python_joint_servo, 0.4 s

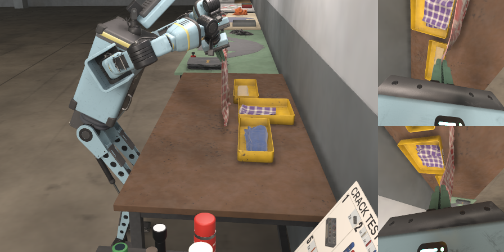R joints 144 52 -97 94 -57 68 127, 555 -198 332, 28 57 -77, -94 1 -34, 2. L joints 138 28 -80 88 92 -101 -30, 556 132 345, 34 0 -94, -94 1 -34, 2. Torso joints 417. Base. Camera 617 -1960 701, -11 92 -37, 99 12 -1
right.servo_j([2.522, 0.913, -1.691, 1.644, -1.002, 1.178, 2.210])
right.gripper.move(0.002)
left.servo_j([2.415, 0.484, -1.395, 1.538, 1.609, -1.767, -0.521])
left.gripper.move(0.002)
torso.move(0.417)
base.move(0.000, 0.000, 0.000)

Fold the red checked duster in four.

right.servo_j([2.541, 1.028, -1.693, 1.854, -1.016, 1.163, 2.320])
right.gripper.move(0.000)
left.servo_j([2.408, 0.559, -1.379, 1.749, 1.680, -1.781, -0.371])
left.gripper.move(0.000)
torso.move(0.416)
